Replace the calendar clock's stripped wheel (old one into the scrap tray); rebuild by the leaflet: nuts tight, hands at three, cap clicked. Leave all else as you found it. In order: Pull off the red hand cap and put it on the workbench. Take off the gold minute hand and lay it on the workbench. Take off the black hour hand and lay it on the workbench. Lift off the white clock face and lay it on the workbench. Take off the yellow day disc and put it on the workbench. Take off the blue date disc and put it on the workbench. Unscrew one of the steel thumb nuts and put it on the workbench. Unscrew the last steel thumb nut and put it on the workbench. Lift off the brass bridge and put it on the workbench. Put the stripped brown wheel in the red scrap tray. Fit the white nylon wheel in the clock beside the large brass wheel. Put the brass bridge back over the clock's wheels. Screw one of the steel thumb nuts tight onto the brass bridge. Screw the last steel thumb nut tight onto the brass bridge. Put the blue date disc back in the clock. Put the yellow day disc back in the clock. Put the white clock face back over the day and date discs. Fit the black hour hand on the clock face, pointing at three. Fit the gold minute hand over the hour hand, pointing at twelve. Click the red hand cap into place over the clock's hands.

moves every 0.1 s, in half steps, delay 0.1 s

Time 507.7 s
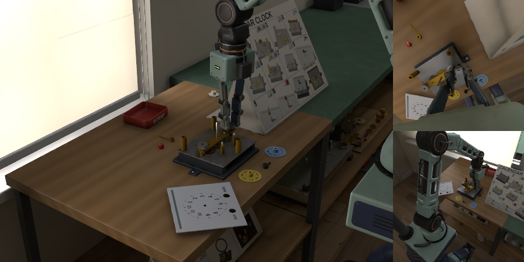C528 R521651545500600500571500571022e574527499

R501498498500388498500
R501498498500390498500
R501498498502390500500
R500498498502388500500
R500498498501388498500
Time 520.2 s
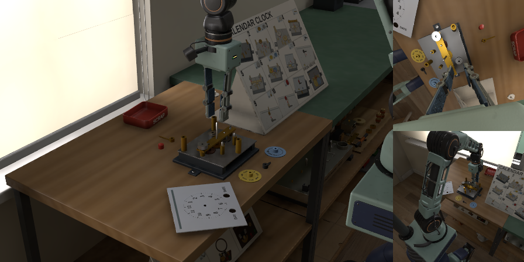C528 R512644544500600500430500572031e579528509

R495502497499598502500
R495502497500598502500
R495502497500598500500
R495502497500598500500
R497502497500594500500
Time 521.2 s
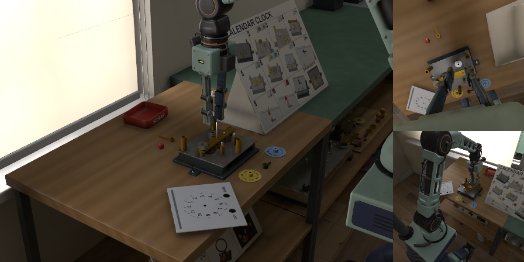C528 R510647543500600500566500575031e573529502

hold
hold
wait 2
R500510502
R502522501
R500532502
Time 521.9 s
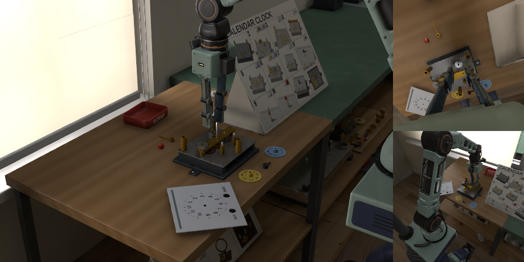C528 R510649542500600500566500575031e572529503

R500534500
R500530500
R502520500500500502469
R500510500
hold
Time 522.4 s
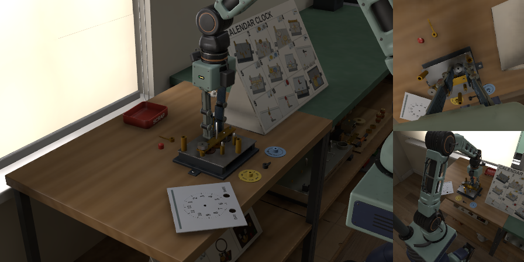C528 R511656543500600500566500575029e569532505

hold
hold
hold
hold
hold
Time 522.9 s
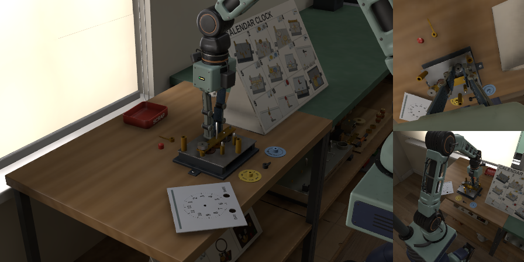C528 R511657543500600500566500575024e569532505

R500488500
R500474500
R502458500
R502446500
R508450500500502498500
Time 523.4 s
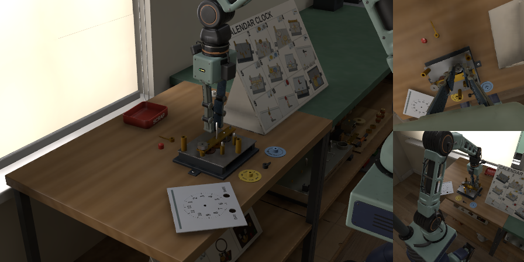C528 R511650543499600500566500575024e571530503

R515462503500506498500
R519478504500522500500
R526492504500542500500
R539500507500558500500
R551500508498568500500
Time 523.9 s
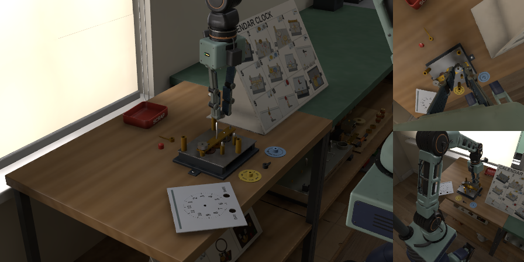C528 R516643544500600500582500558024e577526500

R560500508498570500500
R560500510500572500500
R558502511500572498500
R556502509500572498500
R554504510499572502500
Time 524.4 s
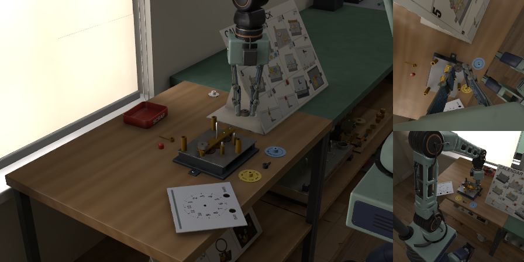C528 R532643546500600500600500493024e583523496

R551506508495570505500
R547506509490570511500
R545508508487570515500
R543510508486568520500
R541512509488568519500
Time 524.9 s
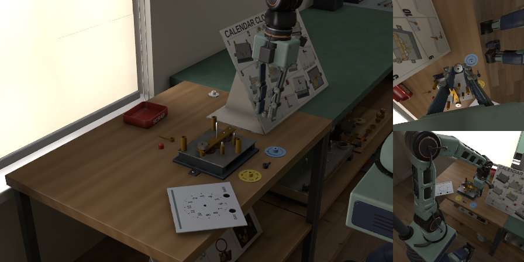C528 R545645549489599495573505432024e590521494

R539512509488568519500
R539510507488568519500
R535510508488566519500
R532512507488562519500
R528516504489542523500
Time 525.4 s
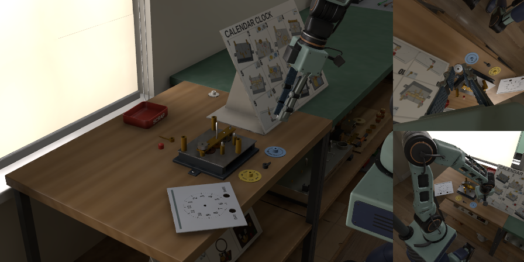C528 R555648551467594498516503401024e598519494

R525520502493522530500
R523524501497508540500
R521526501499502549500
R517528504501500555500
R515528505500500562500
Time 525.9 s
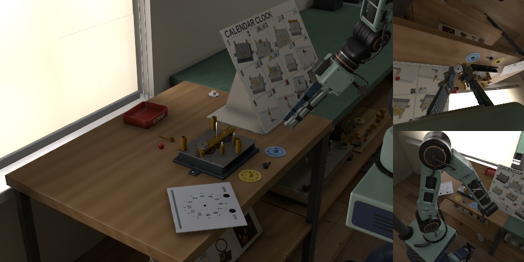C528 R562654552435576500499499400024e599522506

R515528503501500566500
R513528501503500565500e578632664
R508526500503500563500e618642632
R506518501501500557500e623632592
R504512499500500543500e585608556
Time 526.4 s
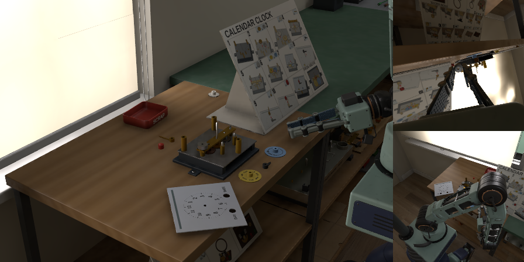C528 R565662553403526501499500400024e615553549

R501514498501500522500
R501518498
R500514498500500500500
R500506500
hold
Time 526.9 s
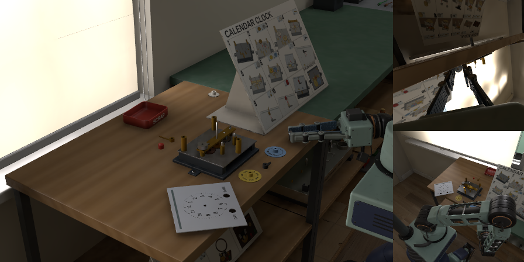C528 R566665552401510502498500400024e627570557

hold
hold
R500506500
R500512500
hold
R500506500
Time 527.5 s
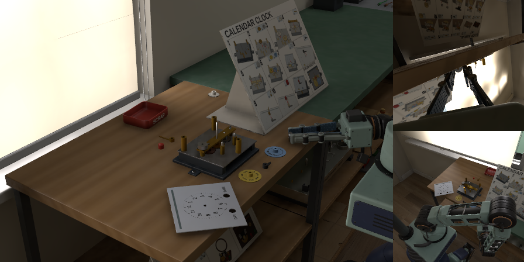C528 R566666553401510501499500400024e627571558

R498506500500498498500
hold
hold
R500504500
R500502500500500498515
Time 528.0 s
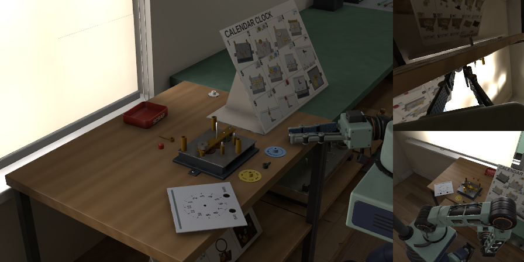C528 R566666553400509501499500400024e627572558

hold
hold
hold
R500498500
hold
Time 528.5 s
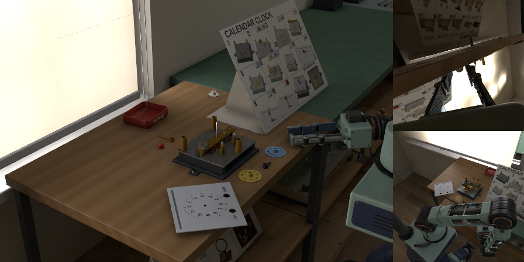C528 R566666553400510501499500400039e627572558

hold
hold
R500490500501500494500
R500482500499502488500
R498480499500500484500
R498484499499500478500
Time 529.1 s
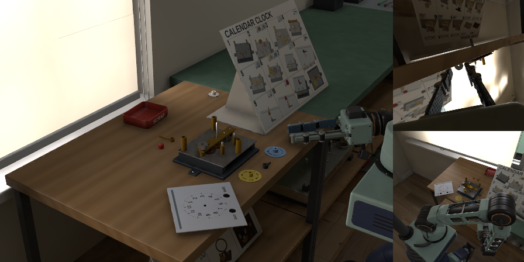C528 R566664553401515501499500400039e626566556

R496484501499500459500
R494484499499498443500
R491484498499498434500
R494484499500500432500
R492488500500500430500
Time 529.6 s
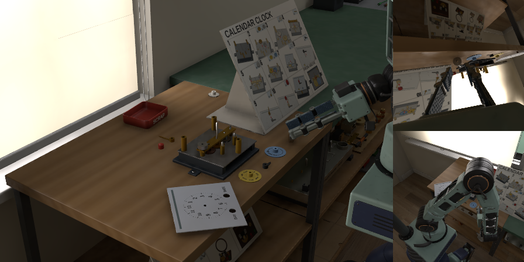C528 R564660552416554500500499400039e609537534

R492494502500500430500
R491498504499500436500
R491500504501502444500
R489502505500502449500
R488502503500500447500
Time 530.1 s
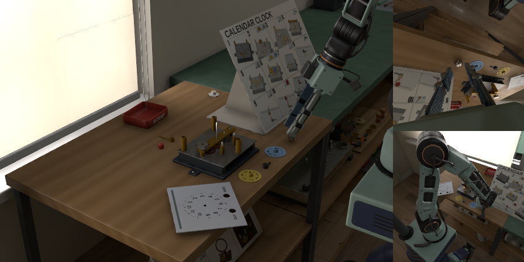C528 R562658552462593500500499400039e597521502

R488502503500502447500
R492502502500502455500
R496502501500502465500
R498502500500500482500
R500502498501500494500
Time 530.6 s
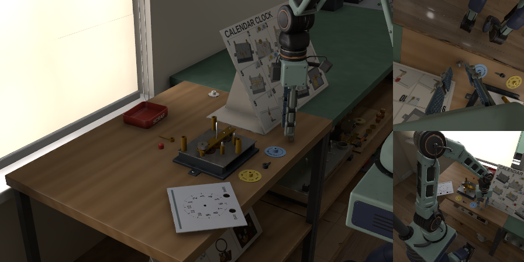C528 R559658553504600500499500400039e582524498

hold
hold
hold
R503510493
R504520489
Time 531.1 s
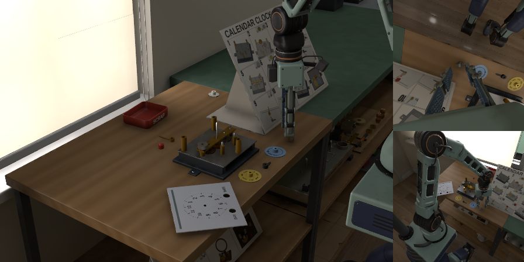C528 R559658553507600500499500400039e581524498

R502526491
R501526498500500500461
R500516500
hold
hold
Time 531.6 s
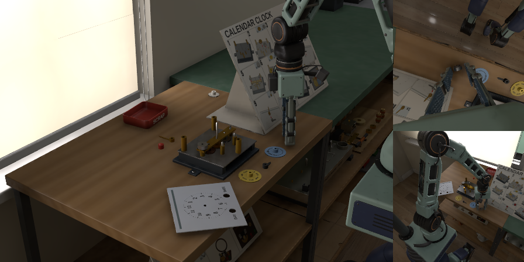C528 R560664551507600500499500400039e578526500

hold
hold
hold
hold
hold
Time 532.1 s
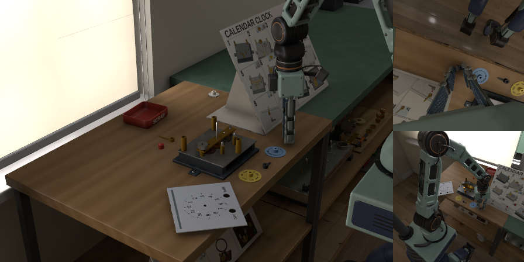C528 R560664551507600500499500400023e578526500

hold
hold
hold
R502490500501500504500
R502480500500500510500
